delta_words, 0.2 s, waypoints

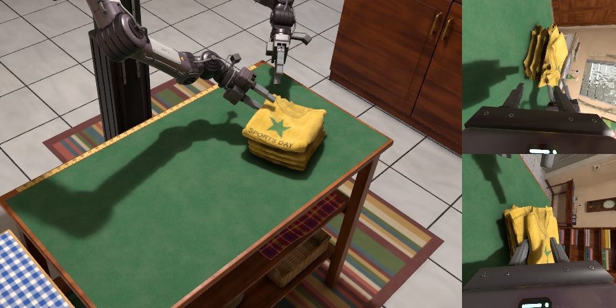R 163 1020 1293, 86 46 -22, 42 -89 -19, 45. L 208 1019 1434, -6 47 -88, -3 -88 -47, 61. Base. Camera 1121, 4 69 72, 100 -6 0

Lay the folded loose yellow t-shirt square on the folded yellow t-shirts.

R up 4 near 1 tipaway 0 open 1 L right 0 B500500500
